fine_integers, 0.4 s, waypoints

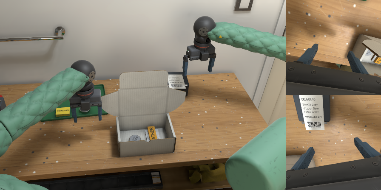R 775 -151 186, 0 0 -100, 0 -100 0, 110. L 655 356 130, 0 -1 -100, -15 -99 1, 82. Base. Camera -260 436 952, 75 -24 -62, -29 -96 3
77525,-15067,18589,31387,-2,-28,11000,65468,35553,13039,31248,-2332,-24,8157,0,0,0

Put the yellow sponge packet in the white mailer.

77592,-15106,18551,31398,-4,-24,11000,78411,42367,9309,31355,-2187,-14,8157,-5,6,4
